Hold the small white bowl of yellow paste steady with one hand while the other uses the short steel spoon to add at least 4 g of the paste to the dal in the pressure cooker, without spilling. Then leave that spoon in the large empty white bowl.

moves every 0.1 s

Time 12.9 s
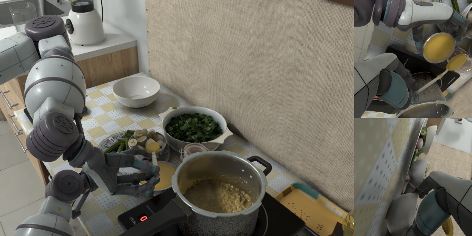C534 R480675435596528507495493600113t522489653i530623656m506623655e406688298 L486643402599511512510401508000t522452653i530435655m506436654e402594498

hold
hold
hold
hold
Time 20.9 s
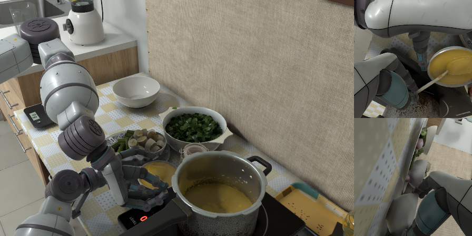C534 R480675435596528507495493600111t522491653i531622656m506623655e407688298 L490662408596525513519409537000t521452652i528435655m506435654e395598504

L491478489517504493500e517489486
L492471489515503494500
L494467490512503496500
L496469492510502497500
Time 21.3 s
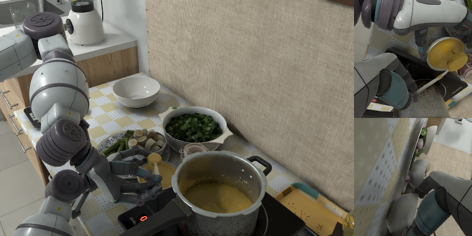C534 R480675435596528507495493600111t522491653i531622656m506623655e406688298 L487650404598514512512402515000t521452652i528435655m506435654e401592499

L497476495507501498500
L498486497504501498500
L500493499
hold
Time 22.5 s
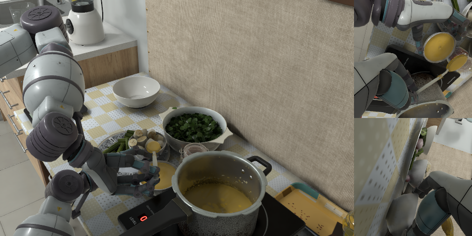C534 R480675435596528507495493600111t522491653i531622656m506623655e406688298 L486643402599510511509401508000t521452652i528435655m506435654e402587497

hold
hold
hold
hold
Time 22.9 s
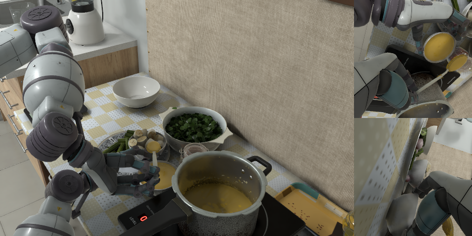C534 R480675435596528507495493600111t522491653i531622656m506623655e406688298 L486643402599510511509401508000t521452652i528435655m506435654e402587497

hold
hold
hold
hold
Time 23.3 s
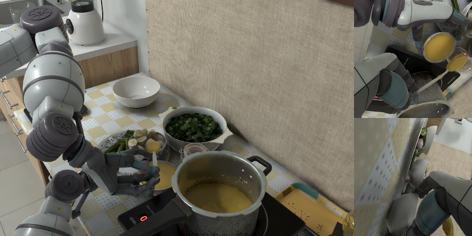C534 R480675435596528507495493600111t522491653i531622656m506623655e406688298 L486643402599510511509401508000t521452652i528435655m506435654e402587497

hold
hold
hold
hold
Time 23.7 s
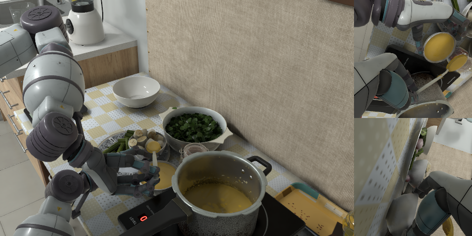C534 R480675435596528507495493600111t522491653i531622656m506623655e406688298 L486643402599510511509401508000t521452652i528435655m506435654e402587497

hold
hold
hold
L500495500e500502499
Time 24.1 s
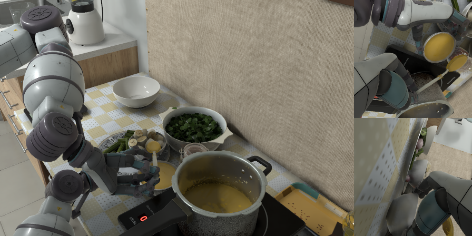C534 R480675435596528507495493600111t522491653i531622656m506623655e406688298 L486643402599510511509401508000t521452652i528435655m506435654e402587497

L501488500
L503478499500499500500
L505470497499499500500
L509469493
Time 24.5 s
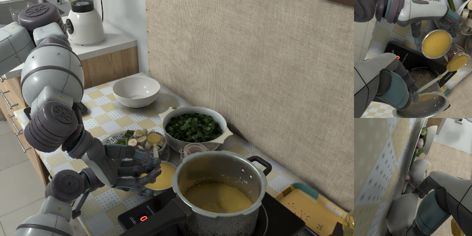C534 R480675435596528507495493600111t522491653i531622656m506623655e407688298 L487634402599510512509401509000t521452652i528435655m506435654e401584496

L514472489e508486489
L523478482e517486481
L529485475499500500500t503481493i501516493m500503498e524487473
R501500499 L534490468e529488467
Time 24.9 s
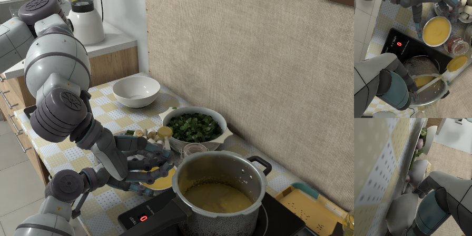C534 R480675435596527507495493600111t522491653i531622656m506623655e406688298 L496624394599511512509401510000t521452652i529435655m506435654e407578489

L537495464498500500500e531491464
L539496462496500499500i499515494m500504498e530494463
L540495462493500498500e526497467
R500499500 L537494465488500497500e520503476
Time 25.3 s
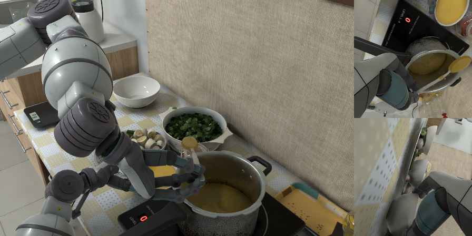C534 R480675434596528507495493600111t522491653i531622656m506623655e407688298 L513622378599511512509402516000t522452652i531436655m506434654e420575473

L534491471483501497500e513509487
L527489482478502497500e503515504
L519488494474502497500e493520520
L511489506471503498500e484524532
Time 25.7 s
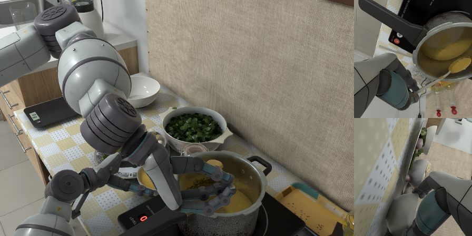C534 R480675434596528507495493600111t522491653i531622656m506623655e406688298 L524618369599510509506409541000t522452652i531436655m506434654e423580472

L506490514470504499500e477528540
L502492522469506499500e470532545
L499496528469508500500e465531545
L498498532470509500500e461529544
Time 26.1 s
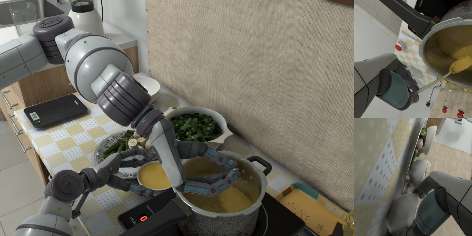C534 R480675434596528507495493600111t522491653i531622656m506623655e407689298 L527614376599512496510440580000t522452652i531436655m506434654e412592489

R501500500 L497498533471509500500e462526538
L497500529476508500500e469521529
L498501523482506500500e477520520
L499501517485505500500e485524513
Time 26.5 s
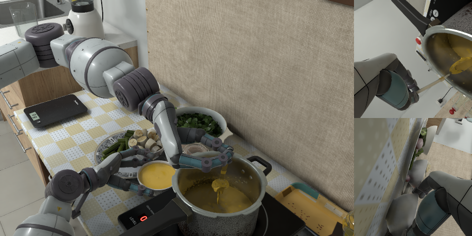C534 R480675435596528507495493600111t522491653i531622656m506623655e407688298 L526613388598508482520472594000t522452652i531436655m506434654e399602501

L499501513489503500500e487521511
L499500510493502499500e491514507
L499499505496501499500e496508503
Le500503500
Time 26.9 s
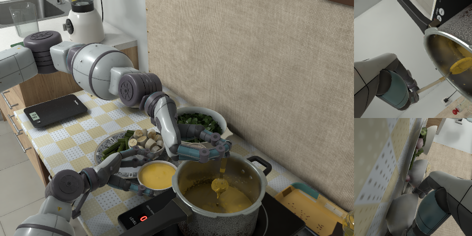C534 R480675435596528507495493600111t522491653i531622656m506623655e407688298 L525613392597506478523483596000t522452652i531436655m506434654e395608504

L500501499
hold
hold
hold
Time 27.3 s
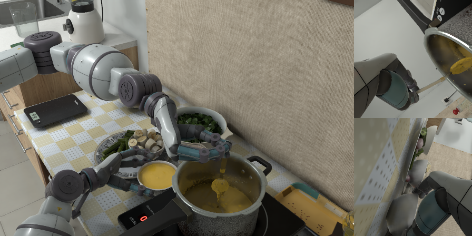C534 R480675435596528507495493600111t522491653i531622656m506623655e407688298 L525613392597505478523483596000t522452652i531436655m506434654e395608504

hold
hold
hold
hold
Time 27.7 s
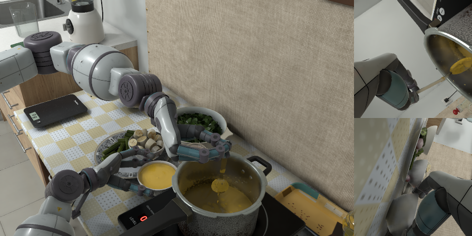C534 R480675434596528507495493600111t522491653i531622656m506623655e407688298 L525613392597505478523483596000t522452652i531436655m506434654e395608504

hold
hold
hold
hold
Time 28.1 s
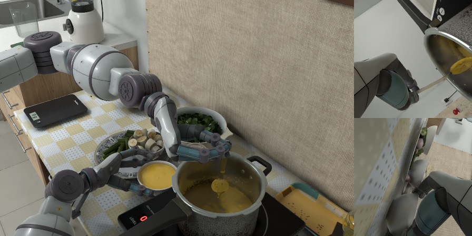C534 R480675434596528507495493600111t522491653i531622656m506623655e407688298 L525613392597505478523483596000t522452652i531436655m506434654e395608504

hold
hold
hold
hold
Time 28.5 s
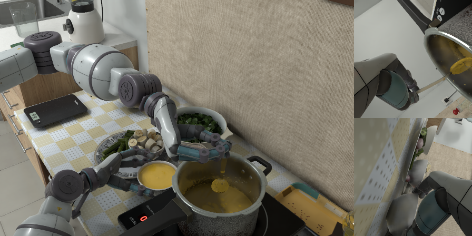C534 R480675434596528507495493600111t522491653i531622656m506623655e407688298 L525613392597505478523483596000t522452652i531436655m506434654e395608504

hold
hold
Rt499504501i499503499 L500500496503500500500
Rt500501500i500501500 L501500492507499500500
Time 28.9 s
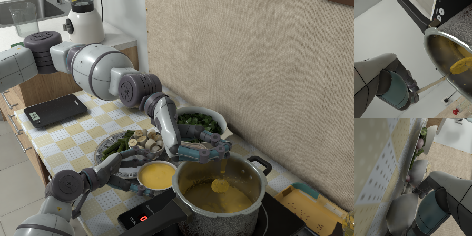C534 R480675435596528507495493600111t522491653i530622656m506623655e407688298 L525614391597506478523482596000t522452652i531436655m506434654e396607504

Rt500499500 L501499486511498500500
Rm500501500 L501499483514496500500
Rt500499500i500501500m500502500 L501499480519495500500
Rt500499500 L502499474525494500500t504480493m500505498
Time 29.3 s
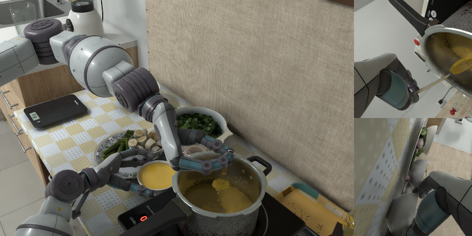C534 R480675435596527507495493600114t522489653i531624656m506623655e407688298 L526614384598509484518462591000t522452652i531436655m506434654e402596498

R498499500t500497499m500504500 L503500469530493500500
R494498499t500497499m500504500 L504501468532492500500
R488497498 L503502471532493500500e535465452
R480495498 L501504477532494501500e531466450
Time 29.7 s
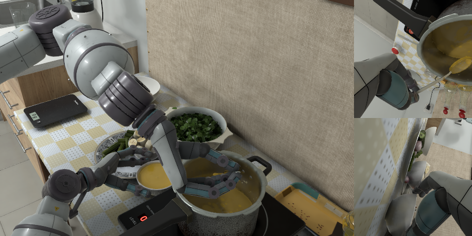C534 R477674434596527507494493600119t522486652i531623656m506627655e406689298 L528614372599512499510425566000t522452653i531436655m506434654e416581481

R474492498500500501500m500501500 L501506484532495502500e526468451
R470488498500500503500i500504499m500503500 L500508492530495503500
R469483497500500504500t499500500i499506498 L497507503526495504500
R468477498499500506500e513483500 L493503518520496503500
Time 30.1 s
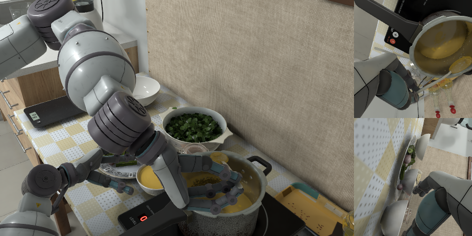C534 R465669433595531508494492600119t522486652i531625655m506630655e405690298 L528617369599512511509405529000t522452653i531436655m505434654e424569464

R469473498499500508500i499504499e528463498 L488501533515496503500
R472472499499500509500e534453498 L485500546510495503500
R478476499499500508500i500503499e529456499 L484501554506495503500
R485483499499500506500e520467501 L482502560503495503500e473508541
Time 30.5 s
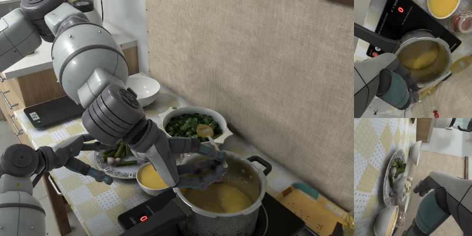C534 R452658432591541508495493600119t521486652i530629654m506630655e417674297 L522617388597513519511401513000t522452653i531436655m505434654e418566471

R492490500e511480501 L481504564502494503500e469513544
R497496500e505491501 L481508566501494503500e467518545
R500499500500500501500 L481511568500494502500e463521545
L481514568499494502500e461526544
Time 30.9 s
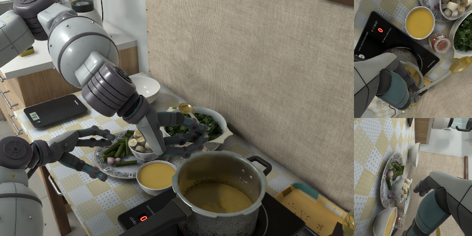C534 R450656432590544507495493600119t521486652i530630654m506630655e420668297 L513620417595516527513402513000t522452653i531436655m505434654e403574491

L480515568499494502500
L480517568499494501500
L480518568498494501500
L479519567497495501500e451540534
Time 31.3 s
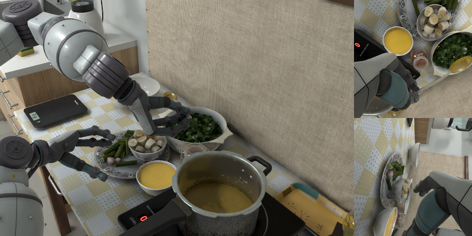C534 R450656432589544508495493600119t521486652i530630654m506630655e420668297 L504627447592519534513402517000t522452653i531436655m505434654e383587509

L479520567497495500500e450544530
R499500501 L479520568498495500500e450545525
L479520567498495501500
R500500500 L479520567497495501500
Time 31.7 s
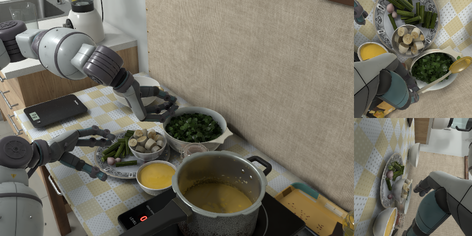C534 R450656432589544508495493600119t521486652i530630654m506630655e420669297 L495636477589521539513403522000t522452653i531436655m505434654e361607520

L479520567497496500500
L479520567498496500500
L479520567498495500500e459534503
L480519565498495500500
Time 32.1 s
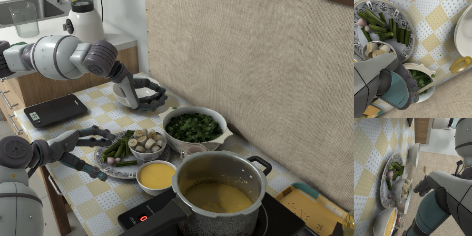C534 R450656432589544507495493600119t521486652i530630654m506630655e420668297 L485645507587523544512404527000t522452653i531436655m505434654e341625523

L482517560498496501500
L485514551498496501500
L488511539499497500500
L492508526500497500500
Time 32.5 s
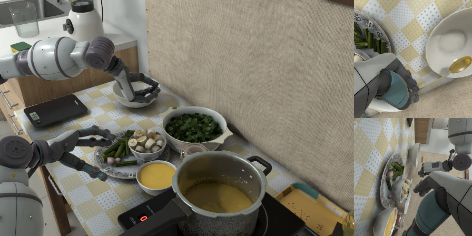C534 R450656432589544507495493600119t521486652i530630654m506630655e420668297 L478652530585525547512405530000t522452653i531436655m505434654e330634522

L495504514500498500500
L498501505
L500500501t502481493m501505498
hold
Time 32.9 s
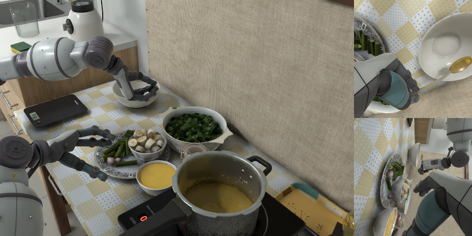C534 R450656432589544507495493600119t521486652i530630654m506630655e420668297 L477653534584525548511405531000t522452653i531436655m506434654e329635522

hold
hold
L499501500498500500500
L498502501495500499500
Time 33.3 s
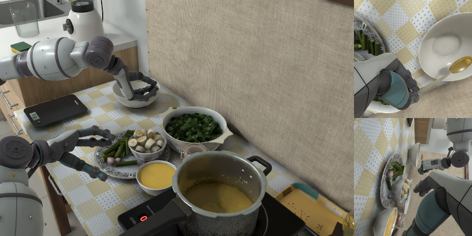C534 R450656432589544507495493600119t521486652i530630654m506630655e420668297 L477653534584526548511406532000t522452653i531436655m506434654e329635522

L496504503491501497500
L495506504488502497500
L494507505486502497500
L495508505486501496500e490511497
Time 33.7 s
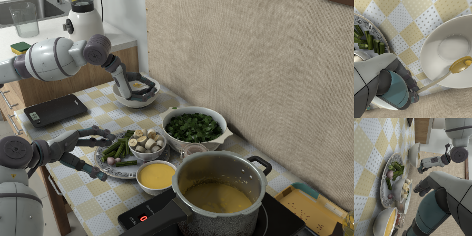C534 R450656432589544507495493600119t521486652i530630654m506630655e420668297 L475656535586530542508412547000t522452653i531436655m506434654e325640521

L496510504488501497500
L496511504491502498500
L497511503494502498500
R500500500 L498511503495501499500
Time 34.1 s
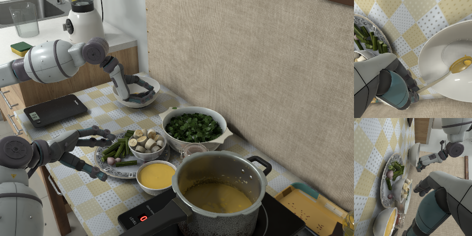C534 R450656432589544507495493600119t521486652i530630654m506630655e420669297 L473661537588532535506420559000t522452653i531436655m506434654e322644520

L499508502
L499506502498501500500
hold
hold
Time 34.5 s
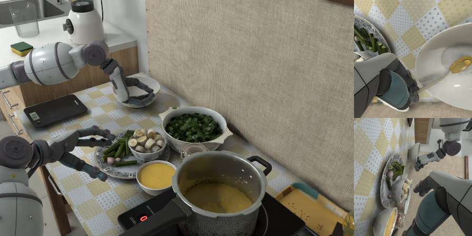C534 R450656432589544507495493600119t521486652i530630654m506630655e420669297 L473664537588533533506422562000t522452653i531436655m506434654e321645519

hold
L500500499t502483494i498513495
Lt501493498i499506498m500502499
Lt500501500i501500500m500499500
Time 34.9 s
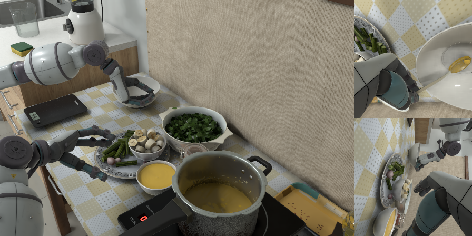C534 R450656432589544507495493600119t521486652i530630654m506630655e420669297 L473664537588533533506422562000t522452653i530436655m506435654e321645519

Li501500500
L499500499i500499500
Lt500500499m500498500
L498499499t500502500i500498499m500497500
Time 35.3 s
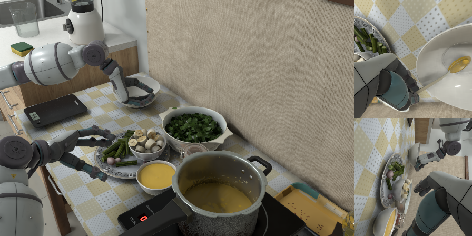C534 R450656432589544507495493600119t521486652i530630654m506630655e420669297 L473664537588533533506422562001t522454653i530434655m506433654e321646519

L498499498t500506500i500492499m500492500
L494499494t499511500i500487498m500490500
L490497490t499512500i500485500m500488500
L486493485t500512500i500487500m500489500
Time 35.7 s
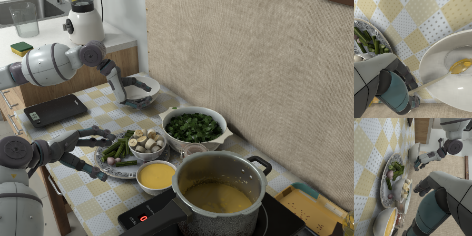C534 R450656432589544507495493600119t521486652i530630654m506630655e420669297 L471663535588533533506422562017t522462653i530425654m506424654e319647518

L484488481t500511501i499489501m500489500
L483480479t500511500i499490500m500489500
L481473477t500507500
L480466477t500503500i500497500
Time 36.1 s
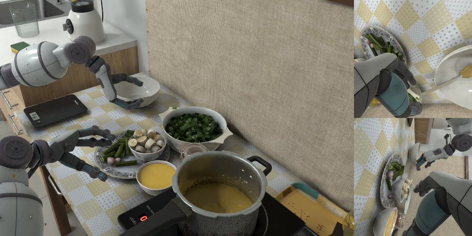C534 R450656432589544507495493600119t521486652i530630654m506630655e420669297 L462655525588533533506422562047t521476653i530409654m506409654e314650517

L480461478t500499500e497498500
L481459479e497493502
L482459481t500499500e501494502
L486468486
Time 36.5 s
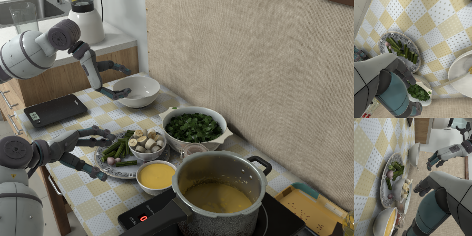C534 R450656432589544507495493600119t521486652i530630654m506630655e420668297 L454637516588533533506422562047t521476653i530408654m506408654e313649517

L491478491
L496489496
hold
hold
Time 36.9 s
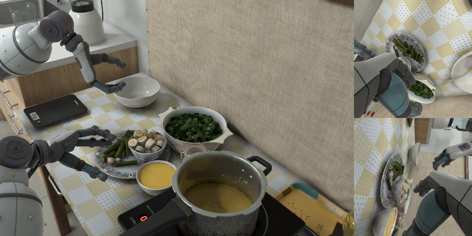C534 R450656432589544507495493600119t521486652i530630654m506630655e420668297 L451631514588533533506422562047t521476653i530408654m506408654e314648518

hold
hold
hold
hold
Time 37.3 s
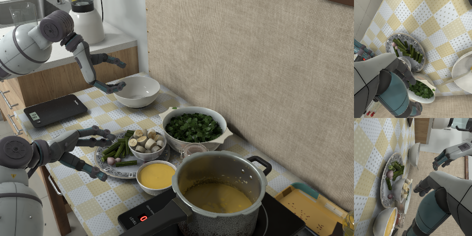C534 R450656432589544507495493600119t521486652i530630654m506630655e420668297 L451631514588533533506422562047t521476653i530408654m506408654e314648518

hold
hold
hold
hold
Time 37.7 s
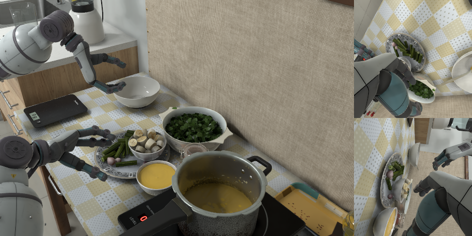C534 R450656432589544507495493600119t521486652i530630654m506630655e420668297 L451631514588533533506422562047t521476653i530408654m506408654e314648518

hold
hold
hold
hold
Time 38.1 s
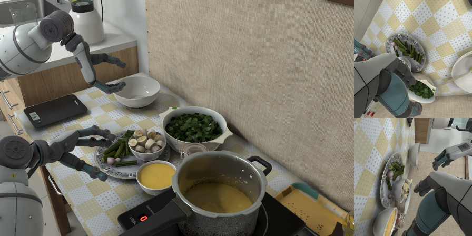C534 R450656432589544507495493600119t521486652i530630654m506630655e420668297 L451631514588533533506422562047t521476653i530408654m506408654e314648518

hold
hold
hold
hold
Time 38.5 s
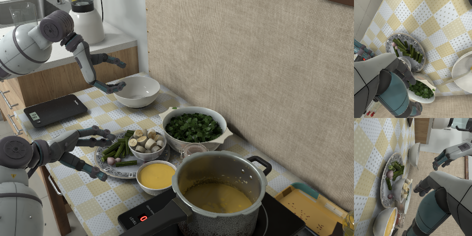C534 R450656432589544507495493600119t521486652i530630654m506630655e420668297 L451631514588533533506422562047t521476653i530408654m506408654e314648518

hold
hold
hold
hold
